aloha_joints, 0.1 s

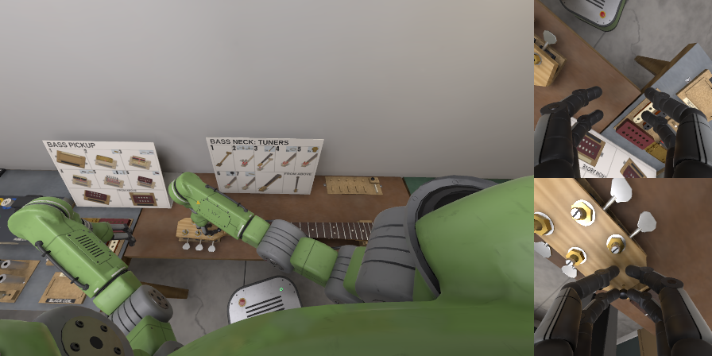R joints -43 1 56 40 133 132 -128, 397 106 69, -11 -8 -99, 54 -84 0, 7, tips 18 -12 146, 18 11 146, -18 13 147, -18 -12 147. L joints 35 -23 68 69 118 151 15, 386 412 139, 0 0 -100, -39 92 0, 55, tips 19 36 147, 18 -36 147, -18 -36 147, -18 35 147. Torso joints 843. Base. Head -16 57. Camera 100 -17 796, 52 -15 -84, -28 -96 0
[0.613, -0.406, 1.192, 1.201, 2.051, 2.636, 0.267, 0.44, 0.019, 0.036, 0.147, 0.018, -0.036, 0.147, -0.018, -0.036, 0.147, -0.018, 0.035, 0.147, -0.753, 0.016, 0.979, 0.692, 2.324, 2.299, -2.225, 0.05, 0.018, -0.012, 0.146, 0.018, 0.011, 0.146, -0.018, 0.013, 0.147, -0.018, -0.012, 0.147, 0.843, 0.000, 0.000, 0.000, -0.279, 0.995]

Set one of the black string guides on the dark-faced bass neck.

[0.613, -0.407, 1.192, 1.201, 2.051, 2.636, 0.267, 0.44, 0.019, 0.036, 0.147, 0.018, -0.035, 0.146, -0.018, -0.036, 0.147, -0.018, 0.035, 0.147, -0.753, 0.012, 0.976, 0.697, 2.329, 2.293, -2.222, 0.05, 0.018, -0.012, 0.147, 0.018, 0.011, 0.147, -0.018, -0.003, 0.141, -0.018, 0.004, 0.141, 0.843, 0.000, 0.000, 0.000, -0.279, 0.995]
